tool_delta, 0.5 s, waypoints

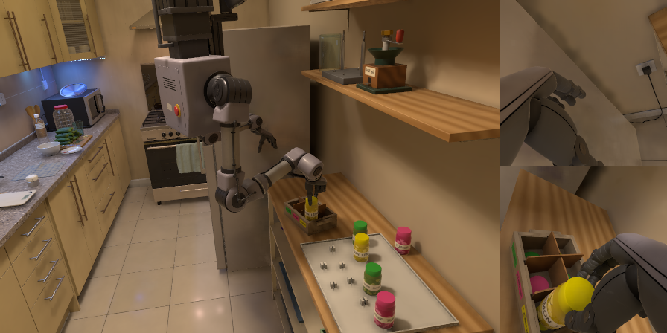R 215 694 1288, -1 100 1, 36 -1 93, 40, tips 15 18 124, 23 74 126, 5 73 125, -12 43 56, -28 40 51. L 58 694 1946, 0 100 0, -85 0 -53, 96, tips 15 12 123, 26 -105 124, 5 -106 125, -16 -106 122, -40 -102 103. Base. Camera 1699, -2 38 92, 100 6 0

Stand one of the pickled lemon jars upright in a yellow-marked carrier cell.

R499500537500500500485t504539486i498477494m500481493r500500500l500499501 L500500500 B500500500
